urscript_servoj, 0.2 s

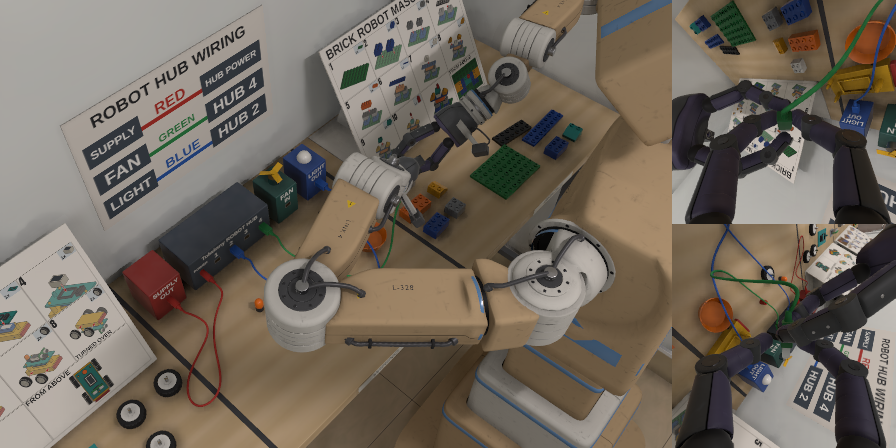R joints 93 23 -97 120 -30 -28 109, 386 67 212, 35 77 -53, 26 47 85, 23, tips 0 -20 146, 0 20 146. L joints 94 49 -86 131 -48 -8 61, 376 83 213, 30 -67 -68, 43 73 -53, 8, tips 0 13 145, 0 -12 146. Torso joints 485. Base. Camera -92 805 1152, 40 -47 -78, -76 -65 -1
servoj([1.6220, 0.4094, -1.6887, 2.1029, -0.5159, -0.4800, 1.8949]) # right
rq_move(208) # right
set_thumb([0.000, -0.020, 0.146]) # right
set_index([0.000, 0.020, 0.146]) # right
servoj([1.6390, 0.8576, -1.4972, 2.2947, -0.8368, -0.1462, 1.0678]) # left
rq_move(238) # left
set_thumb([0.000, 0.013, 0.145]) # left
set_index([0.000, -0.012, 0.146]) # left
set_torso([0.485])
set_base([0.000, 0.000, 0.0000])

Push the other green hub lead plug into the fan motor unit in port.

rq_move(194) # right
set_thumb([0.000, -0.024, 0.146]) # right
set_index([0.000, 0.024, 0.146]) # right
rq_move(255) # left
set_thumb([0.000, -0.009, 0.133]) # left
set_index([0.000, 0.023, 0.125]) # left
set_base([0.000, 0.000, -0.0005])
